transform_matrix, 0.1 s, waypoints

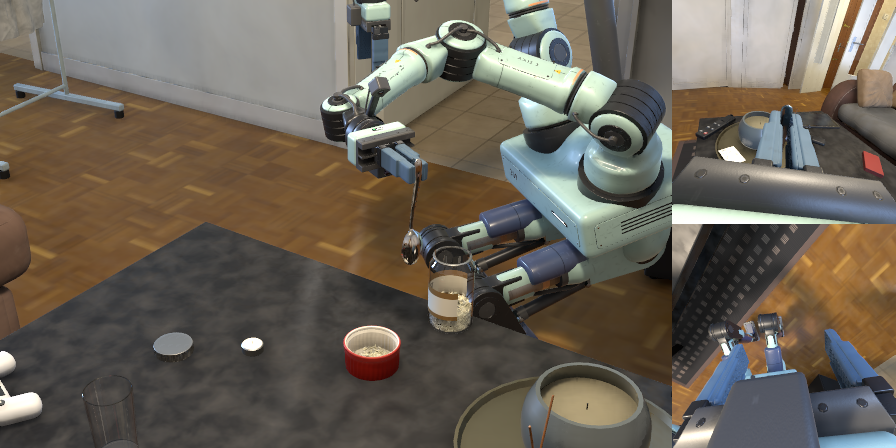R 295 -190 311, 0 0 -100, 0 -100 0, 94. L 394 343 322, -23 97 -3, 97 23 0, 11. Camera 832 1562 931, -22 -85 -47, -96 26 -2
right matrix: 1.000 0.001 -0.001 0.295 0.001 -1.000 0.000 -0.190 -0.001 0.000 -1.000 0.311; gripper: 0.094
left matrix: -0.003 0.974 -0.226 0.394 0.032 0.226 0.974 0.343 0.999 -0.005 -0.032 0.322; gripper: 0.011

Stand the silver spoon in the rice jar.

right matrix: 1.000 0.001 0.000 0.296 0.001 -1.000 0.000 -0.191 0.000 0.000 -1.000 0.312
left matrix: -0.012 0.974 -0.224 0.335 0.061 0.225 0.973 0.318 0.998 -0.002 -0.062 0.342; gripper: 0.000
